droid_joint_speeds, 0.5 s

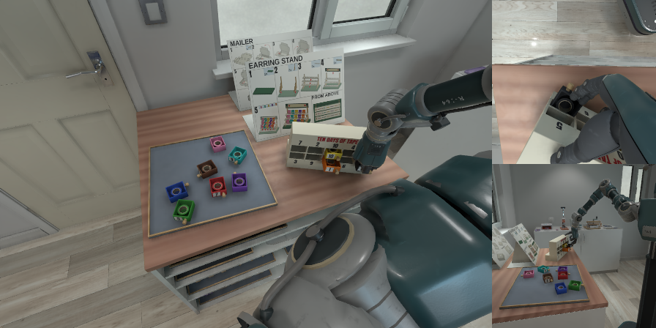R joints 36 133 -87 110 -89 37 53, 118 -676 953, 24 -77 -59, -32 51 -80, 79, tips 15 1 126, 24 94 126, 6 96 126, -10 40 64, -21 39 58. Torso joints 700. Base. Head -50 48. Camera 101 -67 1420, 43 -51 -74, -77 -64 0

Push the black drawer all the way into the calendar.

[0.01, -0.04, -0.18, 0.12, -0.64, -0.24, 0.60, 0.22, -0.001, -0.003, -0.002, 0.000, 0.000, -0.001, 0.000, -0.007, -0.001, 0.000, 0.002, -0.001, -0.001, 0.000, -0.001, 0.000, 0.000, 0.000, 0.000, 0.00, 0.00]
